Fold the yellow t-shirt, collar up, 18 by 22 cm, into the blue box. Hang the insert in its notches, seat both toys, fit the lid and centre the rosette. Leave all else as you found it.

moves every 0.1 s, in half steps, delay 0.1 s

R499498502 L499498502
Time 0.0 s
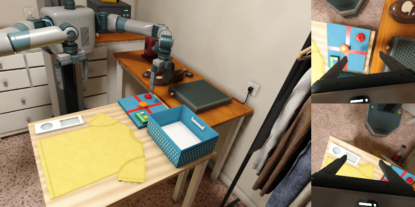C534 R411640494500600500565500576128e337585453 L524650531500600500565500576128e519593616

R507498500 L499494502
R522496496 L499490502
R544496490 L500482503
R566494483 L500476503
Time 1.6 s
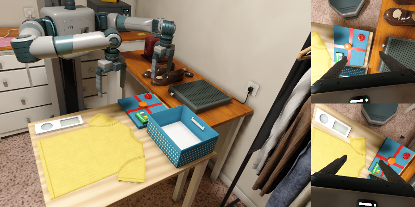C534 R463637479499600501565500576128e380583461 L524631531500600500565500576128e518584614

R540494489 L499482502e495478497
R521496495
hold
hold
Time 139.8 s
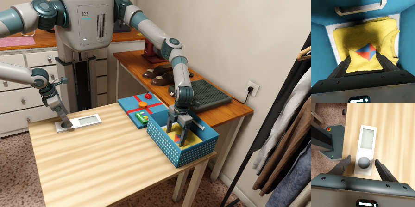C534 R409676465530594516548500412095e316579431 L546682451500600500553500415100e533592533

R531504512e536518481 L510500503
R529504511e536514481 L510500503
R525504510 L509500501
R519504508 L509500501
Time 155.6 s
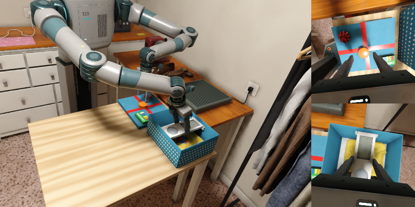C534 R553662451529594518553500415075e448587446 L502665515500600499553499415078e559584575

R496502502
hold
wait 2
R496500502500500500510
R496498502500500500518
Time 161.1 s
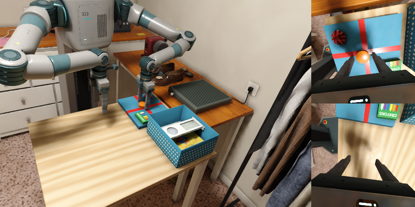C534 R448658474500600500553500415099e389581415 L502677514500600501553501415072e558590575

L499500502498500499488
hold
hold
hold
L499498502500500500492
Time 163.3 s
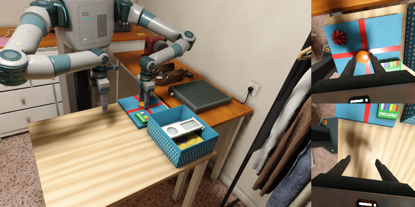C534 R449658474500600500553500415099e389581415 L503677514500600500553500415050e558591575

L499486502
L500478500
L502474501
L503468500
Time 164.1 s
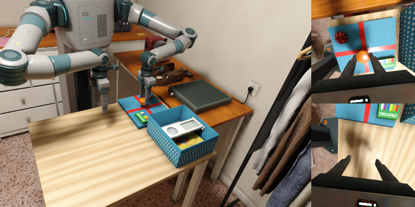C534 R449658474500600500553500415099e389581415 L503669513500600500553500415050e559586575

L512446477
L518442464
L524440453
L529444442
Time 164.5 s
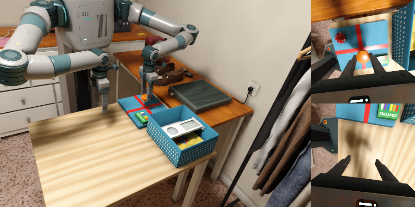C534 R449658474500600500553500415099e389581415 L506660509500600500553500415050e560581573

L532446434
L534456428498500499500e489466460
L536462425
L537474423
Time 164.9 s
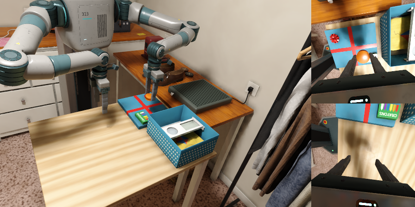C534 R449658474500600500553500415099e389581415 L512651497500600501553501415050e559574568

L540482423
L541488419
L544490414
L545490409
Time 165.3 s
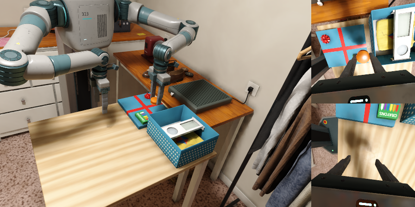C534 R449658474500600500553500415099e389581415 L519648483500600501553501415050e556572561

L547492406
L548494409e464494437
Re501492498 L546496412
L544498418
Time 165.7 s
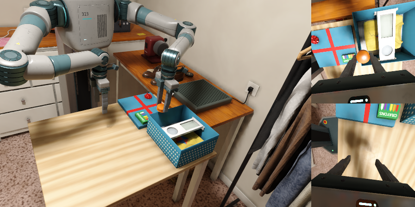C534 R449658474500600500553500415099e389581415 L527647467499600501553501415050e551571550

R500498503 L539502425
L538512433
L533520440
L529524449
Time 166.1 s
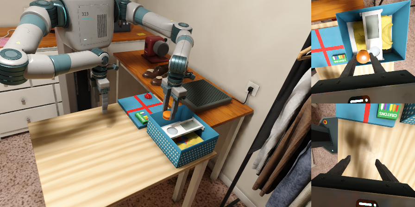C534 R449658474500600500553500415099e389580415 L534649454499600501553501415050e543571540

L524526456
L520526465
L518524471
L513518478
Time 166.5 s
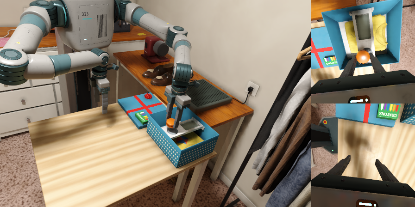C534 R449658474500600500553500415099e389580415 L538653446500600500553500415050e537575532

L510514483
L506508492
hold
hold
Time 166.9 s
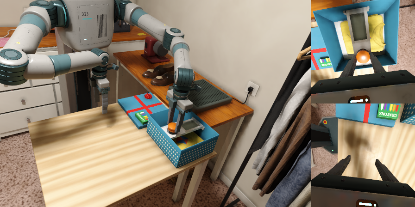C534 R449658474500600500553500415099e389580415 L540656443500600500553500415050e532577528

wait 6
L499498504
hold
L498502503
hold
L498504503
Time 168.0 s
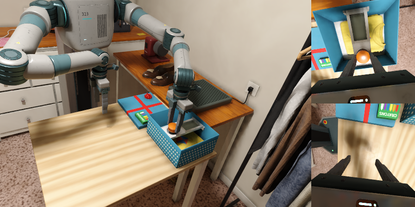C534 R449658474500600500553500415099e389580415 L540656443500600500553500415050e532577528

L498506503
L498508503
L499508504
L499508504
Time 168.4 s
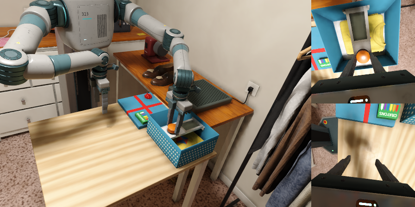C534 R449658474500600500553500415099e389580415 L539658443500600500553500415050e532578528

L499508504
L499508504
L500506503
L500506503
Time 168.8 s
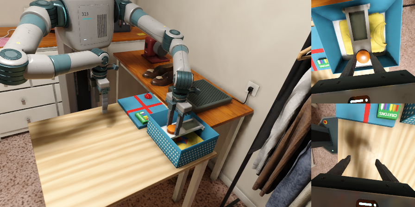C534 R449658474500600500553500415099e389580415 L539659443500600500553500415050e532579528

hold
L498502503
hold
hold
L499500504500500500510
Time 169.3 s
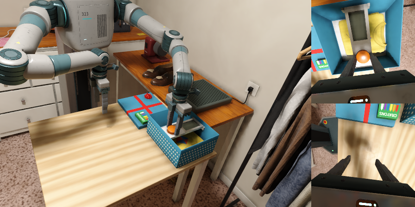C534 R449658474500600500553500415099e389580415 L540660443500600500553500415050e531579528

L499500504500500500508
hold
hold
L499496504500500500513
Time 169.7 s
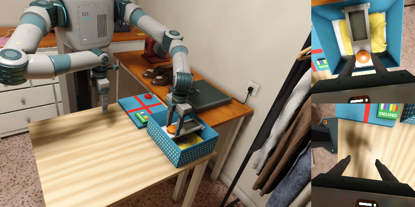C534 R449658474500600500553500415099e389580415 L540661443500600500553500415058e531580528

hold
hold
L499496502
hold
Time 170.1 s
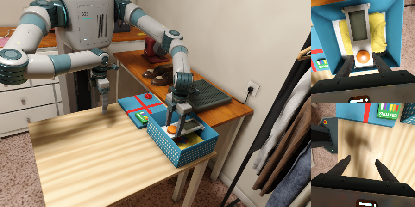C534 R449658474500600500553500415099e389580415 L540661443500600500553500415071e531580528

hold
hold
L499494504
L499488504499502502500
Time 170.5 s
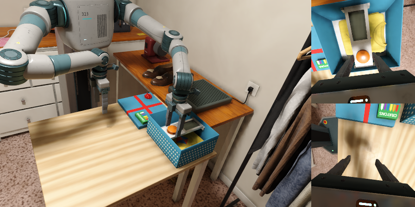C534 R449658474500600500553500415099e389580415 L540660443500600500553500415071e531579527

L501482506499504502500
L501480506500506500500
L500476507500506500500
L498474506500506500500
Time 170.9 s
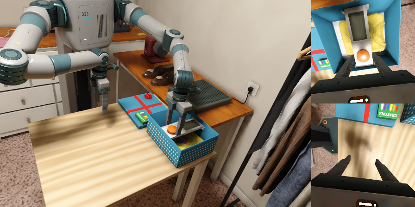C534 R449658474500600500553500415099e389580415 L540658443500600500551500414071e532578528

L498472506500508500500
L497472508500510500500e502482501
L496472512500512500500
L495474514500516500500
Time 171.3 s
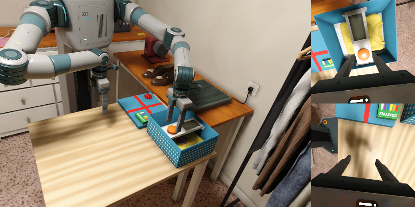C534 R449658474500600500553500415099e389580415 L539654444500600500546500411071e533576529

L486476520500526500500
L481478526500536500500
L471478538500542500500
L463480545500544500500
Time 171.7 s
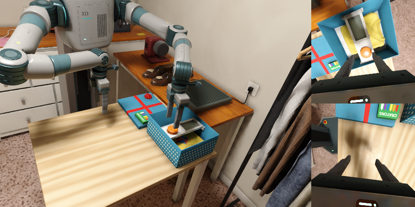C534 R449658474500600500553500415099e389580415 L537650447501600500532500405071e536573531

L454482554499546502500e534488534
L451486556499546502500
L451488558502544501500
L451490558502544501500
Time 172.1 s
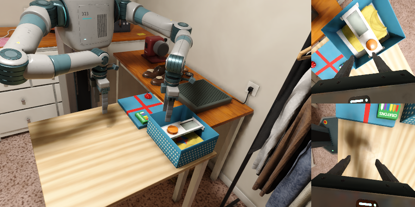C534 R449658474500600500553500415099e389580415 L530647455501600499505499400071e543571539

L455494556502546501500
L454498554502546501500
L457502553502546501500
L456506552502546501500
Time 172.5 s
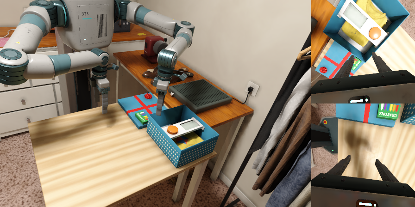C534 R449658474500600500553500415099e389580415 L522646464501600499478500402071e547570545

L457508553502546501500
L457510553502546501500e512502518
L458512551500546500500
L461514548500546500500
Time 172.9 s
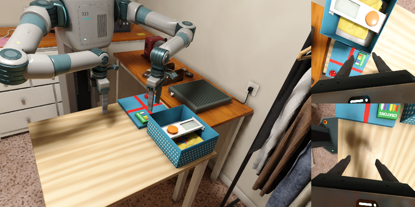C534 R449658474500600500553500415099e389580415 L514648473501600500452500412071e550571549

L465516542502546501500
L471518538502544501500
L476520530502534501500
L480524525500524500500
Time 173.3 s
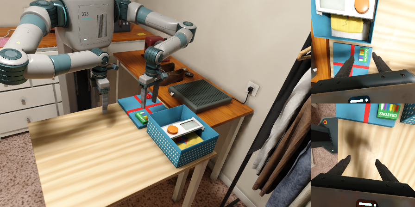C534 R449658474500600500553500415099e389580415 L509651479501600500430500428071e551572552

L482530522499518502500
L485538521499514502500
L487542518500512500500
L490542515500512500500
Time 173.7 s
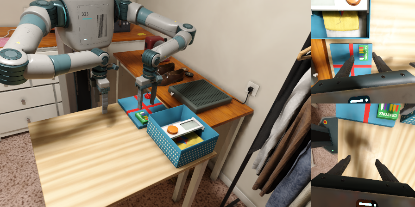C534 R449658474500600500553500415099e389580415 L506657483500600499423500436071e552575553

L490540510500510500500
L493538510500510500500
L495534507500508500500
L497530508500508500500
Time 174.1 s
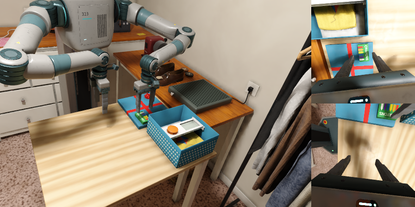C534 R449658474500600500553500415099e389580415 L504664484500600500419500441071e551580553

L498524503
L498518503500504500500
L499510502
hold
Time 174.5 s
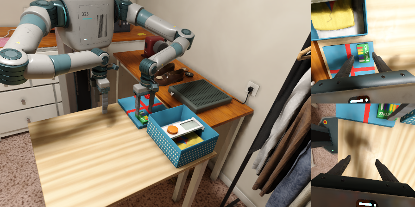C534 R449658474500600500553500415099e389580415 L504668485500600500417500444071e551583553

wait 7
L499504502
L499512502
L499520502500502500500
L500526500500502500497e495512497
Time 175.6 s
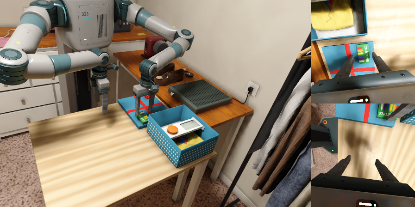C534 R449658474500600500553500415099e389580415 L504670485500600500417500444071e550583553

L498530499e493514495
L498532499e493516495
L497526500
L499520502
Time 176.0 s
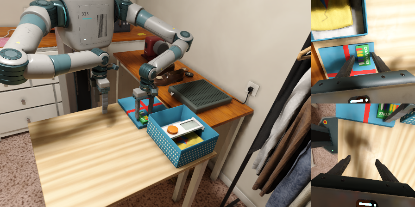C534 R449658474500600500553500415099e389580415 L504674484500600500417500445068e549586553

L499510502
hold
hold
L499500502498500499490
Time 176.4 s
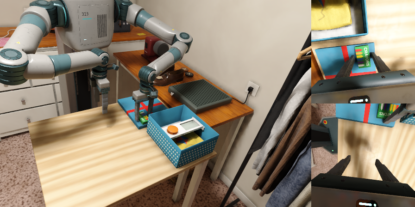C534 R449658474500600500553500415099e389580415 L504678484500600500417500445068e549587552

hold
hold
L500498503
L500498503500502500492
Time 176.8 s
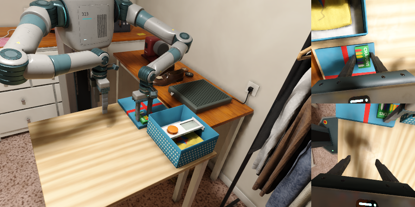C534 R449658474500600500553500415099e389580415 L504678484500600500417500445058e549588552

hold
hold
hold
L499498502499500502489
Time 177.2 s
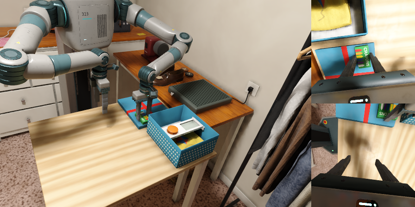C534 R449658474500600500553500415099e389580415 L504678484500600500416500445050e549587552

hold
hold
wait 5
L499494502500498500500
L499490502
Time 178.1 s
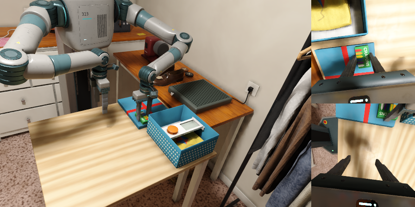C534 R449658474500600500553500415099e389580415 L504678484500600499416500445049e549588553

L500484503
L500482503500498500500
L500478503
L500476503500496500500
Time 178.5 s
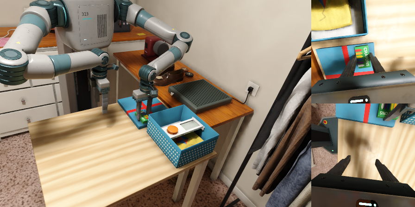C534 R449658474500600500553500415099e389580415 L504676484500600499417500445049e549587553

L502472501
L502470501500496500500
L502468501500496500500
L503466502500496500500
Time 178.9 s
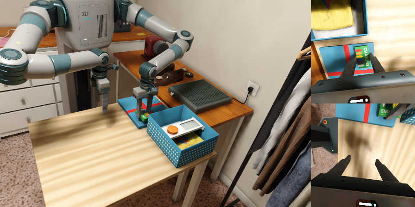C534 R449658474500600500553500415099e389580415 L504673484500600500418500443049e550584553

L503462502500494500500
L505458503500490500500
L509454501500484500500
L515450496500478500500
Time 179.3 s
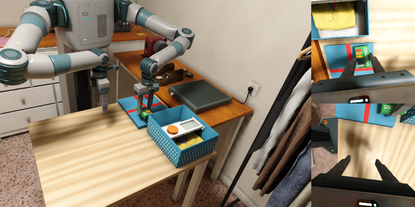C534 R449658474500600500553500415099e389580415 L505666484500600500420500440049e551581554

L523450492500476500500
L530448489500474500500
L536450487500474500500
L542454486500474500500
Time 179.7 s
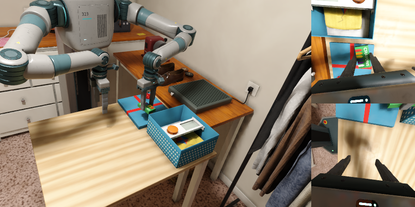C534 R449658474500600500553500415099e389580415 L508658483500600499429499430049e552577555

L545460485500474500500
L546468484500472500500e503480502
L549478483500466500500e502486501
L552484483500462500500e502490501
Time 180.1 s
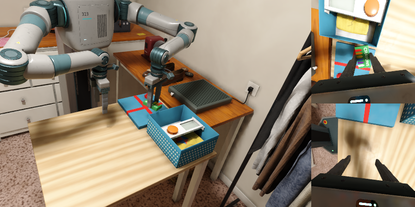C534 R449658474500600500553500415099e389580415 L516651480500600500441499419049e554573556

L557488482498456499500e502492501
L563490481498454499500e502498504
L568492480498452499500
L571492479498454499500
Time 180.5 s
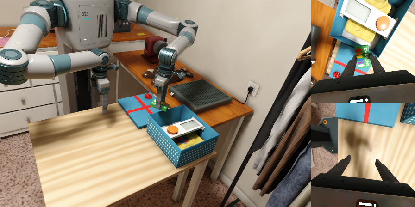C534 R449658474500600500553500415099e389580415 L525649477500600500462499407049e554571557

L572494478500454497500
L573494476500454497500
L569494476500452500500
L565496475500452500500
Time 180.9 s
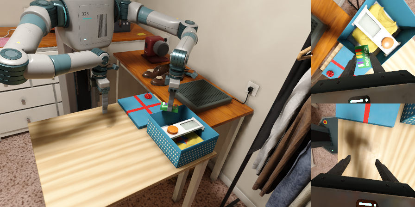C534 R449658474500600500553500415099e389580415 L538648473500600500489500401049e554571556

L559498476498456499500
L553500474498460499500
L550504474498466499500e483502468
L545508475498468499500
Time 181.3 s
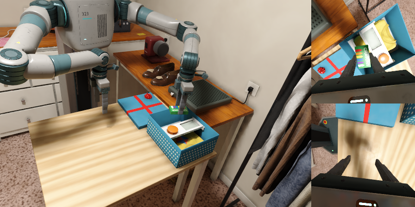C534 R449658474500600500553500415099e389580415 L549648468500600500516500401049e552572553

L542514476500472497500
L538518478500474497500
L532522479498476499500
L528522481498478499500
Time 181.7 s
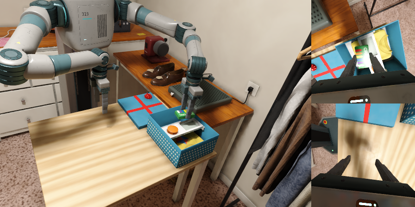C534 R449658474500600500553500415099e389580415 L556650463500600500533500406049e549573548

L523520485498480499500
L519518487500484500500
L516516487500484500500
L513516489500486500500
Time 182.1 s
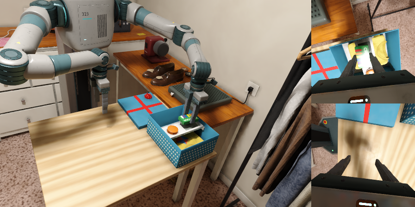C534 R449658474500600500553500415099e389580415 L561654460500600500545499411049e546575544

L511514491498488499500
L507510493498492499500
hold
hold
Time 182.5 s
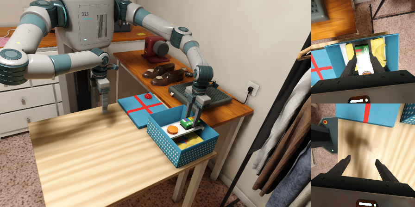C534 R449658474500600500553500415099e389580415 L563657458500600499551499414049e544577541

hold
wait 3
L499498504500498500500
L499500504
hold
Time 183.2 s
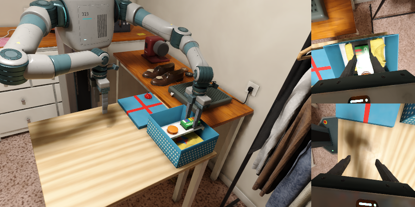C534 R449658474500600500553500415099e389580415 L563658458500600499552499415049e543577541

L499502504
hold
L498504503
L498504503
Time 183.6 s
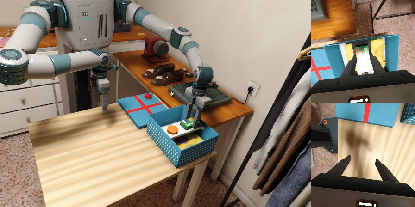C534 R449658474500600500553500415099e389580415 L563658458500600499553499415049e543578541

L498508503
L500510503
L500510503
L499506502
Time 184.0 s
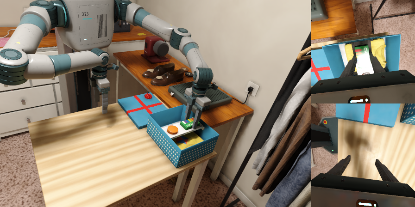C534 R449658474500600500553500415099e389580415 L563660458500600499553499415049e543579541

L498502503
L498500503
hold
hold
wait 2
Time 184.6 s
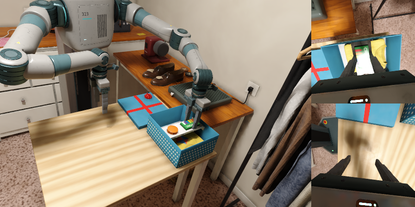C534 R449658474500600500553500415099e389580415 L563661458500600499553499415049e543579540

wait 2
L498500503500500500510
L498500503500500500509
hold
L500500503
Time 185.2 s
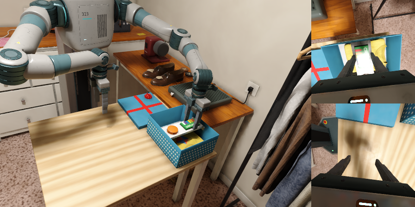C534 R449658474500600500553500415099e389580415 L563661458500600500553500415059e543579540

L500500503500500500506
hold
hold
hold
